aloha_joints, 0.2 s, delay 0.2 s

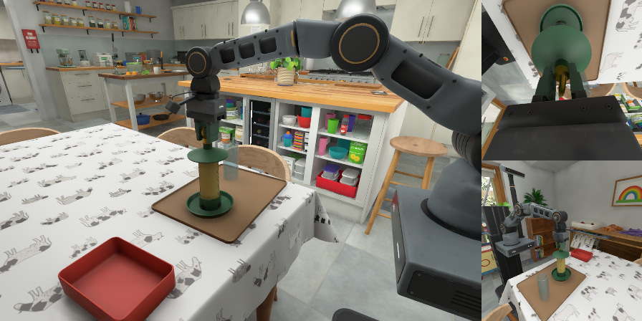R joints -5 52 51 0 77 101, 664 57 230, 1 0 -100, 100 -10 1, 25. Torso joints 500. Camera 290 600 444, 41 -82 -40, -89 -45 1
[-0.094, 0.911, 0.884, -0.001, 1.339, 1.765, 0.27, 0.500]

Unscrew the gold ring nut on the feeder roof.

[-0.094, 0.909, 0.887, -0.001, 1.334, 0.856, 0.16, 0.500]
